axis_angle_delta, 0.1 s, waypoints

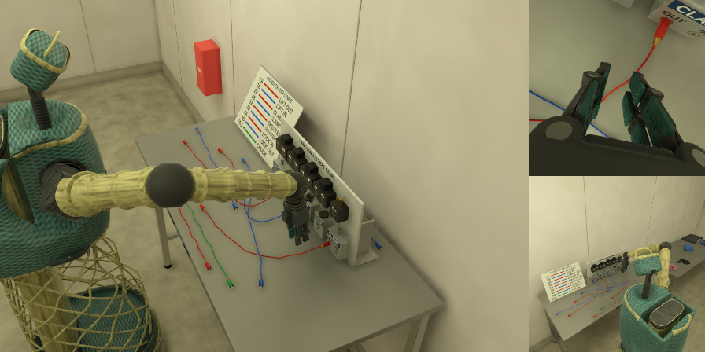R 764 -454 100, 12 1 -99, 13 -99 0, 29. Base. Camera 179 -1624 1368, 29 73 -61, 93 -37 0

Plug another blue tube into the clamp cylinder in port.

position: -3.7 10.9 0.4; rotation: -0.02 0.13 0.99 12.0
base: 0.0 0.0 0.0
